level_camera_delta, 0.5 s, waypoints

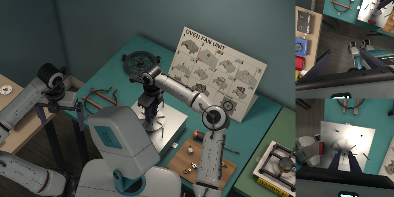R 26 1450 1051, 0 100 -1, 58 1 82, 32. L -290 1235 858, 0 100 0, 99 0 -17, 128. Base. Camera 2419, 1 79 62, 100 -1 0

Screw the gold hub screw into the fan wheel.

R527441465500484500489 L500500500 B500500500
